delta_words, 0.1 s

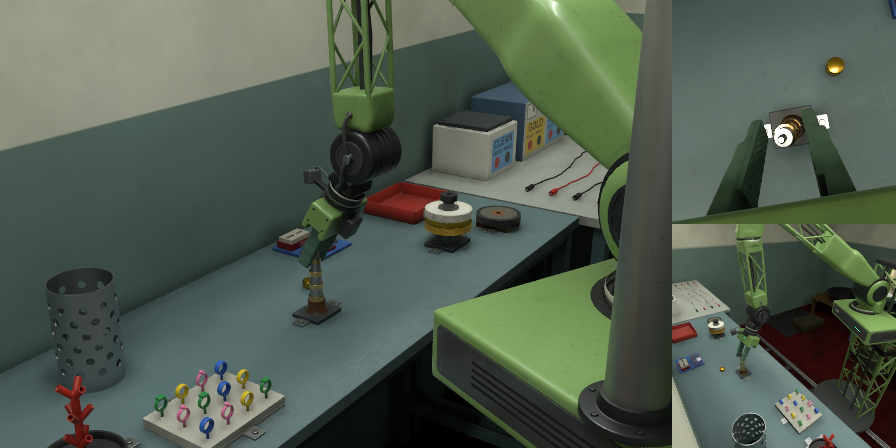R -55 578 1348, -40 88 27, 55 0 83, 35. Camera 1483, -1 35 93, 100 2 0

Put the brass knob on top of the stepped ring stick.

R right 8 up 7 near 4 open 4
